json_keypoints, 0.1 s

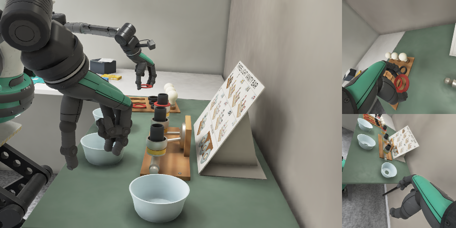R 424 -441 232, 1 -1 -100, 59 81 -1, 62, tips 14 8 124, 23 85 125, 6 85 126, -10 40 66, -22 39 60. L 428 444 128, 0 0 -100, -54 -84 0, 48, tips 15 -14 124, 24 -77 125, 6 -77 125, -10 -42 57, -22 -41 51. Base. Camera 534 -945 457, 0 95 -30, 100 2 6
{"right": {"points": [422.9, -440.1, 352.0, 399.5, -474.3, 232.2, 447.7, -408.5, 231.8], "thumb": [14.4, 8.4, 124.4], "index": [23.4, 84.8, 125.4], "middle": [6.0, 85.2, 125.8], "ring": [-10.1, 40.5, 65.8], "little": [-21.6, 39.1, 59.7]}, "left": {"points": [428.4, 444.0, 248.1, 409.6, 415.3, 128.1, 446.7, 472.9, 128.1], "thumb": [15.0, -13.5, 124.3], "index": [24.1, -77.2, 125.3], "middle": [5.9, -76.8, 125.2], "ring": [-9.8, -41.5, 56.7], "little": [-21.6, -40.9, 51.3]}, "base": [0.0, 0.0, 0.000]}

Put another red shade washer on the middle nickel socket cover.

{"right": {"points": [423.1, -440.2, 351.8, 399.6, -474.4, 232.0, 448.0, -408.4, 231.6], "thumb": [14.5, 8.5, 124.4], "index": [23.4, 85.0, 125.3], "middle": [6.0, 85.4, 125.8], "ring": [-10.2, 40.8, 65.2], "little": [-20.6, 39.4, 59.9]}, "left": {"points": [441.6, 390.1, 260.1, 426.8, 366.9, 140.3, 455.8, 412.5, 140.0], "thumb": [16.3, -35.5, 120.3], "index": [22.7, -64.8, 123.2], "middle": [5.8, -66.0, 122.7], "ring": [-10.7, -42.5, 55.9], "little": [-21.2, -41.0, 51.1]}, "base": [-0.1, -0.2, 0.000]}
